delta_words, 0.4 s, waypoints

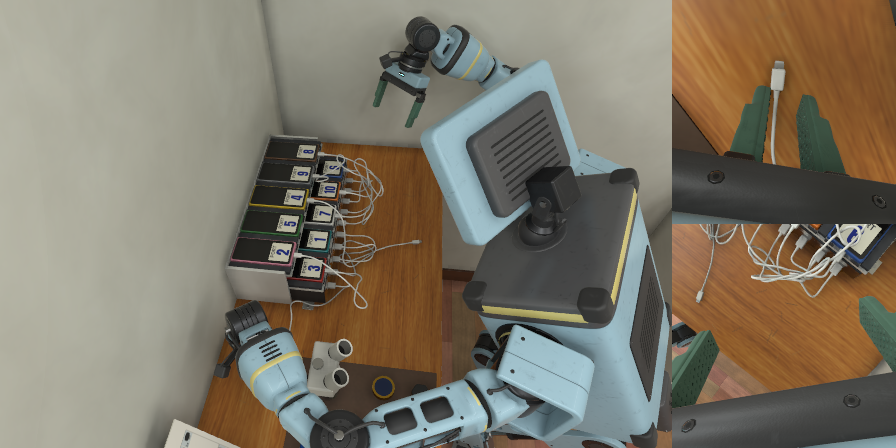R 115 821 1026, -32 90 -28, -66 0 75, 110. L -242 1072 421, -10 99 -10, -68 0 74, 22. Base. Camera 1125, -4 78 62, 100 5 0

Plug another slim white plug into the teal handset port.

R right 0 tipaway 0 L right 3 down 45 near 6 ccw 7 B500500500
